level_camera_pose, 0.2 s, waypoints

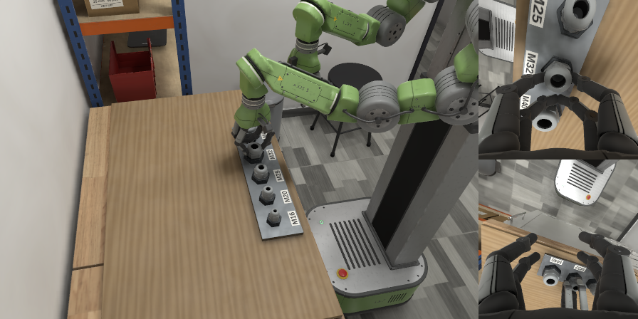R 186 700 943, 0 100 0, 56 0 -83, 65, tips 18 -40 147, 18 40 147, -18 40 147, -18 -40 147. L 42 776 802, 0 100 0, -90 -1 -43, 34, tips 20 24 146, 18 -26 146, -18 -5 140, -18 5 140. Base. Camera 832, 1 72 69, 100 -1 0
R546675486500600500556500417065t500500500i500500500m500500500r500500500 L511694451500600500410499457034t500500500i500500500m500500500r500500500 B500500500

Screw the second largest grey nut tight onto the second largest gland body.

Rm500501500 L512696451500600500406500465019t498464482i500549472m500525484r500475483
